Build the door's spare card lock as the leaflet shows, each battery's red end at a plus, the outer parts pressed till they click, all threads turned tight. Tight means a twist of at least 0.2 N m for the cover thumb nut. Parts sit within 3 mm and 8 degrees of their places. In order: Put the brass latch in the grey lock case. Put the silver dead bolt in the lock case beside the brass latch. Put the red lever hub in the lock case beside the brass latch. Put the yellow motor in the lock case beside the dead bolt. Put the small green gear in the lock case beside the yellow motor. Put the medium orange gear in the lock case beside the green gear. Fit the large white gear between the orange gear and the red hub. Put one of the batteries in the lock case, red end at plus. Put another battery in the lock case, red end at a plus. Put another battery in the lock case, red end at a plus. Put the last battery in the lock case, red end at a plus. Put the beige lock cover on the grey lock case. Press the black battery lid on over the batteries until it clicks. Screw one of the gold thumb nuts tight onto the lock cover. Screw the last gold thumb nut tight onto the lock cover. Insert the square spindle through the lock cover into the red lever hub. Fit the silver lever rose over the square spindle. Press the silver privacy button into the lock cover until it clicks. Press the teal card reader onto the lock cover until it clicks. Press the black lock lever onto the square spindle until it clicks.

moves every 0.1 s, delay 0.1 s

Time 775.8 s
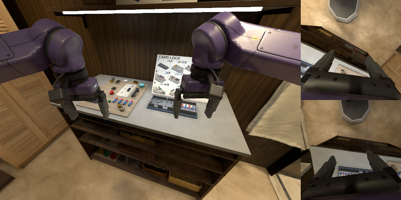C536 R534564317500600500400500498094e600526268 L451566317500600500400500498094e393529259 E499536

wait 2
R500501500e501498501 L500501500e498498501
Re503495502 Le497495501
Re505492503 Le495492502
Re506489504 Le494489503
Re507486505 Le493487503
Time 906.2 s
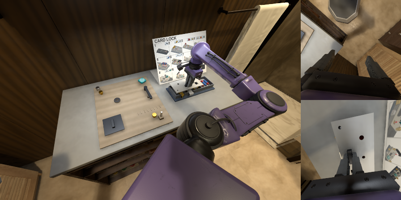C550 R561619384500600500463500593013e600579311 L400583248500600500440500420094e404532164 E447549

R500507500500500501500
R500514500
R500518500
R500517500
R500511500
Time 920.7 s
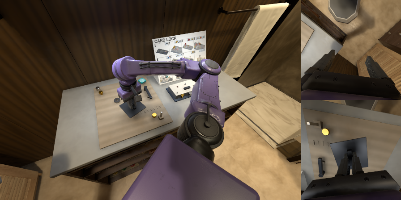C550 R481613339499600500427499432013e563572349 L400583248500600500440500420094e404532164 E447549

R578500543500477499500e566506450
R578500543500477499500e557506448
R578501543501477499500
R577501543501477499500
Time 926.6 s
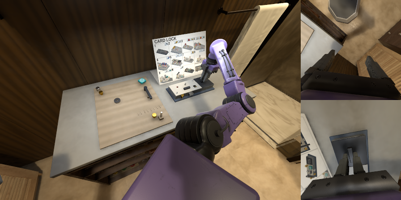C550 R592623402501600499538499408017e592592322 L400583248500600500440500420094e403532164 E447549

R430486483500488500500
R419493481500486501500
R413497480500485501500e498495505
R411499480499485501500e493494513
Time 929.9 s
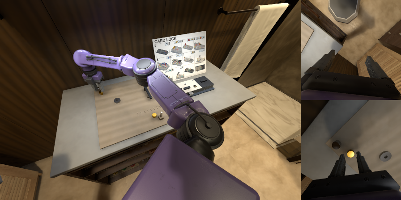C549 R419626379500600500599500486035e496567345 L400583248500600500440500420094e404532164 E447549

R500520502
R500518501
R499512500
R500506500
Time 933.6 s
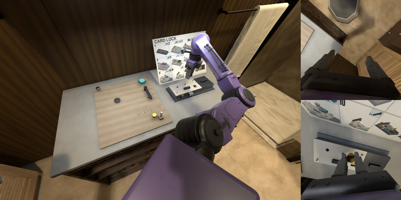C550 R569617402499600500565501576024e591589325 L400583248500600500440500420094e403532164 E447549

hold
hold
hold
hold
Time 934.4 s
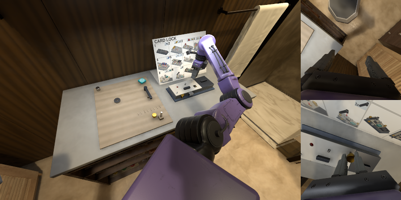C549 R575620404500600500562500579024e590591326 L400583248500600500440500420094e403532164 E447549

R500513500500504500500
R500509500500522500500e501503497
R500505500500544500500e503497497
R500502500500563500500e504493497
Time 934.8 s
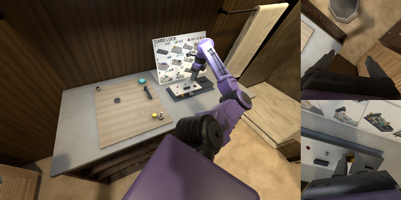C549 R575623404500600500574500567023e590591325 L400583248500600500440500420094e403532164 E447549

R500502500500572500500
R500502500500575500500
R500502500500576500500
R500502500500576500500
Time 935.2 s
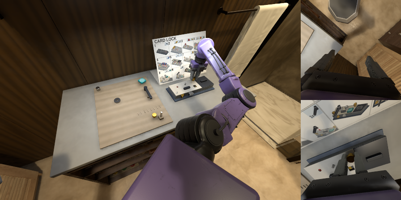C549 R576623404500600500600500506023e591589325 L400583248500600500440500420094e403532164 E447549

R500502500500576500500
R500502500500576500500
R499502500500576500500e503490498
R499502500500576500500
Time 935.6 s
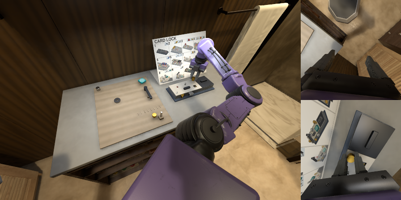C549 R576623404500600500566500425023e593583324 L400583248500600500440500420094e404532164 E447549

R499502500500576500500
R499502500500576500500
R499502500500576500500
R499502500500576500500
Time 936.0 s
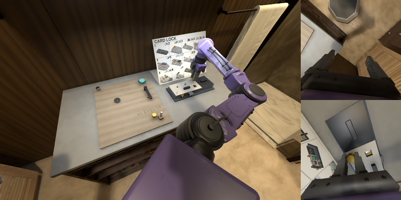C549 R576623404500600500502500400023e594581323 L400583248500600500440500420094e403532164 E447549

R499502500500576500500
R499502500500576500500
R499502501500576500500e501489500
R499502501500576500500
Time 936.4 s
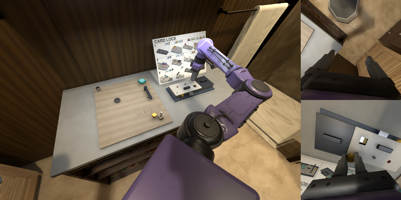C549 R576623404500600500422500437023e594575323 L400583248500600500440500420094e403532164 E447549

R499502501500576500500
R499502501500577500500
R500502501500577500500
R500502501500577500500
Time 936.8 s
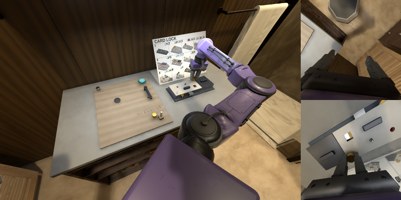C549 R576623404500600500400500503023e594572323 L400583248500600500440500420094e403532164 E447549

R500502501500576500500
R500502501500576500500e499488500
R500502501500576500500
R500502501500576500500
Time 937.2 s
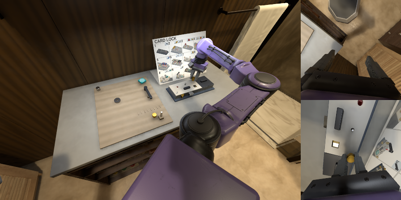C549 R576623404500600500441500581023e594567323 L400583248500600500440500420094e404532164 E447549

R500502501500572500500
R500502501500554500500
hold
hold
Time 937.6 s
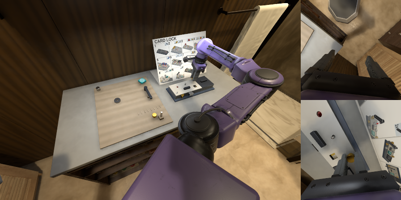C549 R576623404500600500497500600023e594564323 L400583248500600500440500420094e404532164 E447549

hold
hold
R500501500500501500500
hold
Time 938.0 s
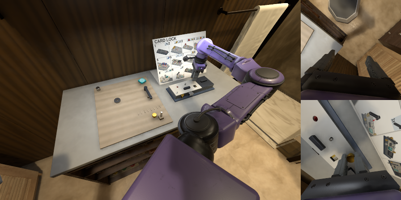C549 R576623404500600500504500600023e594563323 L400583248500600500440500420094e404532164 E447549

hold
hold
R500502500500500500510
hold
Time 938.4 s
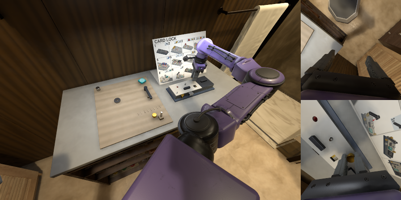C549 R575623404500600500505500600024e594563322 L400583248500600500440500420094e404532164 E447549

hold
hold
R500499500500488500500
R501499499500467500500
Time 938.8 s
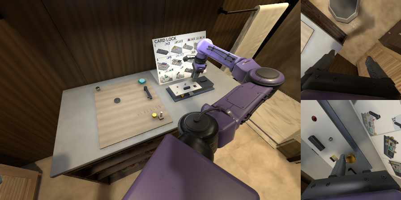C549 R575624404500600500503500600033e594563322 L400583248500600500440500420094e403532164 E447549

R501499499500446500500
R501500499500433500500e503515499
R500500499500428500500
R500500500500427500500
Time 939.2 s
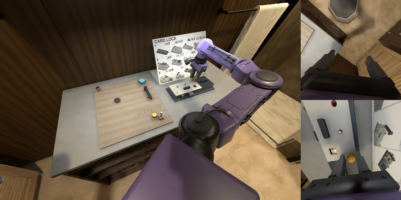C549 R576624404500600500445500583033e594567322 L400583248500600500440500420094e403532164 E447549

R500500500500427500500
R500500500500427500500
R500499500500426500500
R500499500500426500500
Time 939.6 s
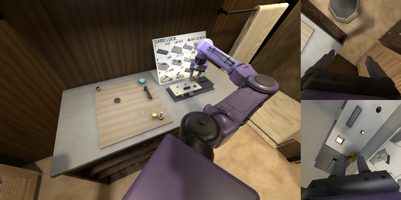C549 R576624404500600500404500530033e595570322 L400583248500600500440500420094e403532164 E447549

R500499500500426500500e500515501
R500500500500426500500
R500500500500426500500
R500499500500426500500
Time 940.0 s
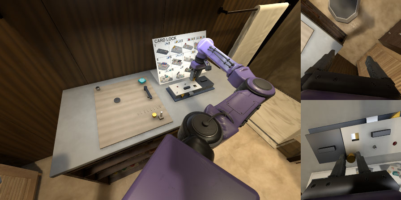C549 R576623404500600500412500453033e595573322 L400583248500600500440500420094e404532164 E447549

R500499500500427500500
R500500500500427500500
R500500500500427500500
R500500500500426500500e498514500
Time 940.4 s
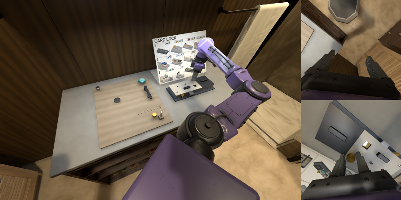C549 R576623404500600500481500402033e594578323 L400582248500600500440500420094e404532164 E447549

R500499500500426500500
R499500499500426500500
R500500499500426500500
R500500500500426500500e497515500
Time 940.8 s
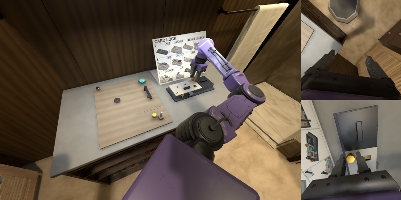C549 R576623404500600500556500417033e593583323 L400583248500600500440500420094e403532164 E447549

R500499500500438500466
R500499500500459500500
hold
hold
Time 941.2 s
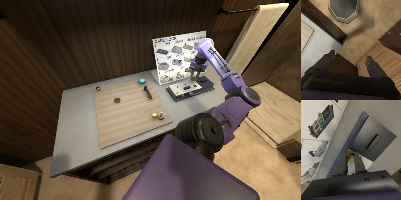C550 R576623404500600500590500457023e593585324 L400583248500600500440500420094e404532164 E447549

R500500500500510500500
R500500500500532500500
R500500500500553500500
R501500500500567500500
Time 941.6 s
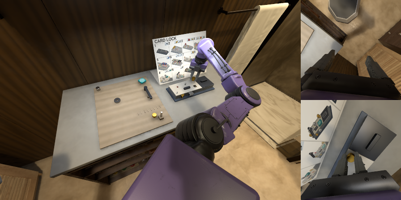C549 R576623404500600500584500445023e593585324 L400583248500600500440500420094e404532164 E447549

R501500500500572500500e503489498
R501500500500573499500
R501500499500573499500
R501500499500574499500
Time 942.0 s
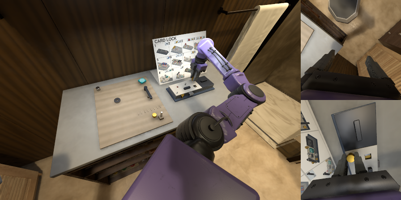C549 R576623404500600500514500401023e594581323 L400583248500600500440500420094e404532164 E447549

R501500499500574499500
R501500499500574499500
R501500499500573500500e501489500
R501500499500573500500
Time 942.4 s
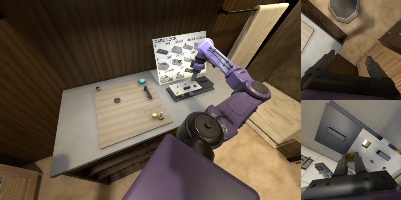C550 R576623404500600500439500420023e595576322 L400583248500600500440500420094e404532164 E447549

R501500499500573500500
R501500499500574500500
R501500499500574500500
R501500499500574500500
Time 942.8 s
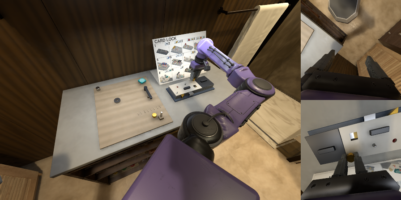C550 R576623404500600500401500486023e595573322 L400583248500600500440500420094e404532164 E447549

R501500499500574500500e500489499
R501500498500573500500
R500500499500573500500
R500500499500573500500
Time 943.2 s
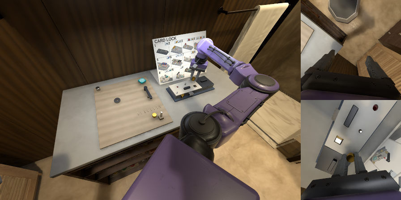C550 R576623404500600500420500560023e595569322 L400583248500600500440500420094e404532164 E447549

R500500499500574500500
R500500499500574500500
R500500499500574500500
R500500499500573500500e498487500
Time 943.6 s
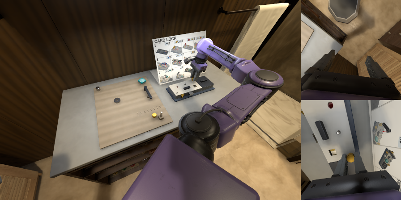C550 R576623404500600500487500599023e594564322 L400583248500600500440500420094e404532164 E447549

R500500499500562500500
R500500499500541500500
hold
hold
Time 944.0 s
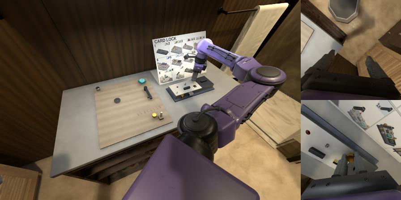C550 R576624404500600500539500592023e593561322 L400583248500600500440500420094e403532164 E447549

hold
hold
R500500499500511500500
R500500499500520500500
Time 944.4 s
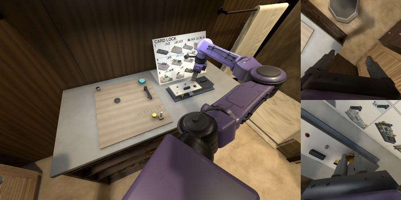C550 R576624404500600500542500591023e593561322 L400583248500600500440500420094e403532164 E447549

R500500499500520500500
R500500499500513500500
hold
hold
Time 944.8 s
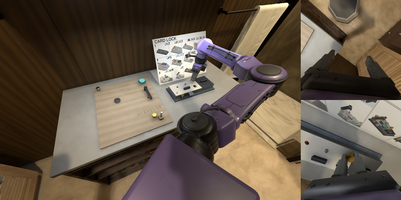C550 R576624404500600500557500582023e593560322 L400583248500600500440500420094e403532164 E447549

hold
hold
R500500500500500500510
hold
R500499500
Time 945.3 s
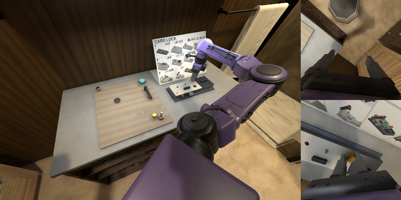C549 R576624404500600500558500582033e593560322 L400583248500600500440500420094e403532164 E447549

hold
R500499500500488500500
R500500500500467500500
R500500500500446500500
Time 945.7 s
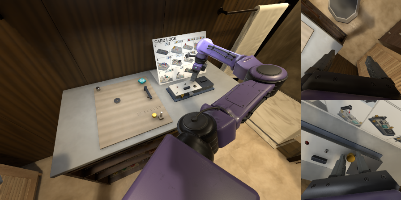C549 R576624404500600500554500584033e593560322 L400583248500600500440500420094e403532164 E447549

R500500500500433500500
R500500500500428500500
R500500499500426500500
R500500500500426500500
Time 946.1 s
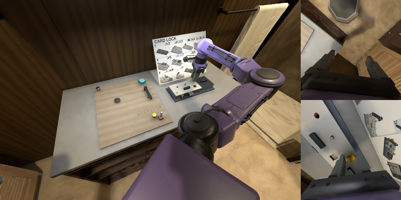C549 R576624404500600500479500598033e594564322 L400583248500600500440500420094e403532164 E447549

R500500499500425500500
R500500500500426500500
R500500500500426500500
R500500500500426500500e500515503
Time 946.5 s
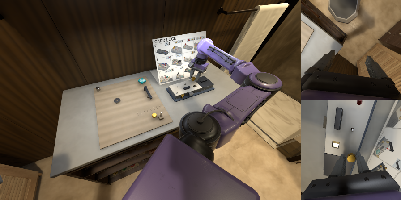C549 R576624404500600500415500553033e595568322 L400583248500600500440500420094e403532164 E447549

R499500500500426500500
R500500500500425499500
R500500500500425499500
R500500500500425499500
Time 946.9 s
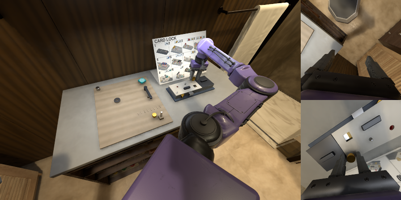C549 R576623404500600500401500486033e595571322 L400583248500600500440500420094e404532164 E447549

R500500500500426500500
R500500500500426500500e499515501
R500500500500426500500
R500500499500426500500
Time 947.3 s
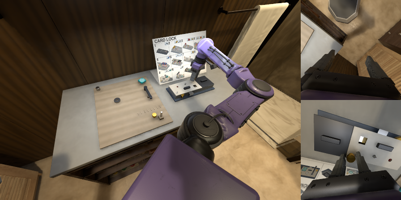C549 R576623404500600500449500414033e595576322 L400582248500600500440500420094e404532164 E447549

R500499500500426500500
R500500500500426500500
R500500500500425500500
R500500500500425500500e497515501
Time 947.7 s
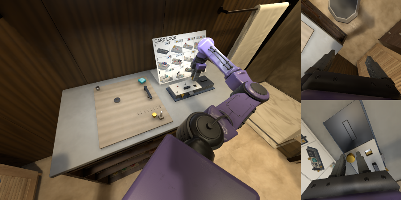C549 R576623404500600500525500403033e594580323 L400582248500600500440500420094e404532164 E447549

R500500500500425500500
R500500500500438500500
R500500500500459499500
hold
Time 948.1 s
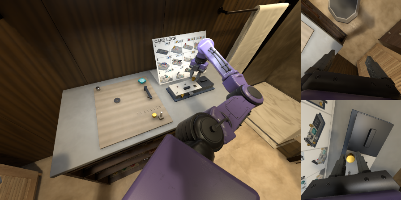C549 R576623404500600500582500442033e593584323 L400583248500600500440500420094e404532164 E447549

hold
R500500499500498500466
hold
hold
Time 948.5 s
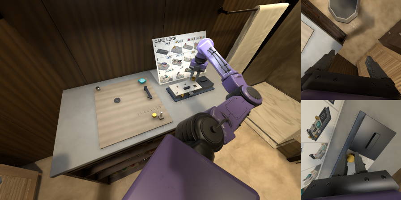C550 R576623404500600500585500448023e593584323 L400583248500600500440500420094e404532164 E447549

hold
R500500500500512500500
R500500500500532500500
R500500500500553500500
R500500499500565500500
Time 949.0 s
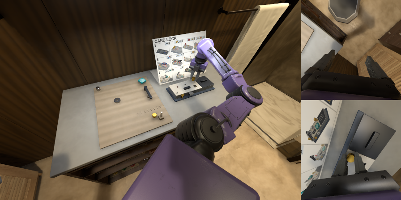C549 R576623404500600500576500435023e593583323 L400583248500600500440500420094e404532164 E447549

R501500499500570500500
R501500499500571500500e502490499
R501500499500572500500
R501500499500572500500
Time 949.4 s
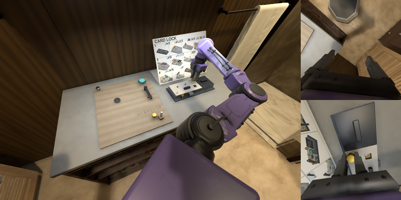C550 R576623404500600500522500402023e594580323 L400583248500600500440500420094e404532164 E447549

R501500499500572500500
R501500499500572500500
R501500499500572500500
R501500499500572500500
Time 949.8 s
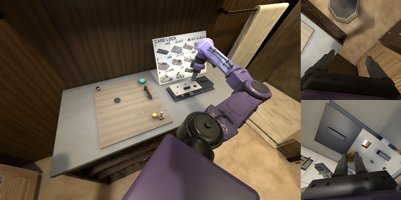C550 R576623404500600500440500420023e595575322 L400583248500600500440500420094e404532164 E447549

R501500499500572499500e501491498
R501500499500572499500
R501500499500572499500
R501500499500572500500
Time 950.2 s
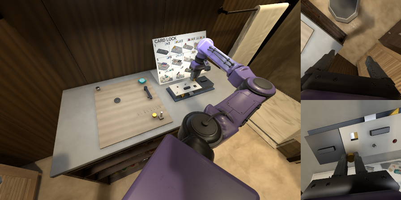C550 R576623404500600500401500485023e595572322 L400583248500600500440500420094e404532164 E447549

R501500499500572500500
R501500499500572500500
R501500499500572500500
R500500499500572500500
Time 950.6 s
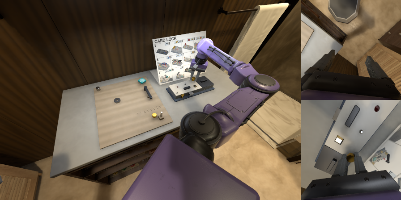C550 R576624404500600500418500558023e595568322 L400583248500600500440500420094e404532164 E447549

R500500499500572500500
R500500499500572500500
R500500499500572500500e498488500
R500500499500572500500
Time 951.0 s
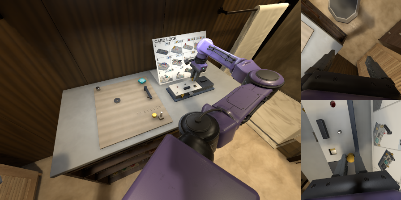C550 R576624404500600500482500598023e594563322 L400583248500600500440500420094e404532164 E447549

R500500499500561500500
R500500499500540500500
R500500499500520500500
hold
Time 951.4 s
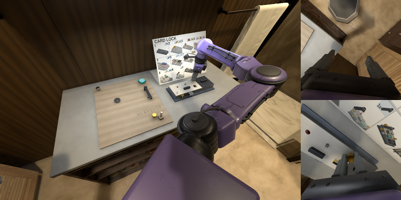C550 R576624404500600500539500592023e593561322 L400583248500600500440500420094e403532164 E447549

hold
hold
R500500499500500500510
hold
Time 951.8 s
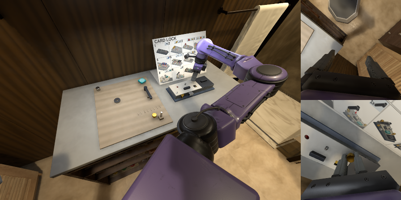C550 R576624404500600500545500589023e593560322 L400583248500600500440500420094e403532164 E447549

hold
hold
R500499500500496500500
R500499500500478500500
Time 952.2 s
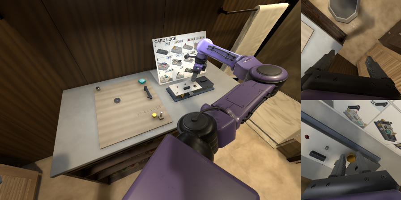C549 R576624404500600500545500589033e593560322 L400583248500600500440500420094e403532164 E447549

R500499500500456500500
R500500500499438500500
R500500500499429500500
R500500500500426500500
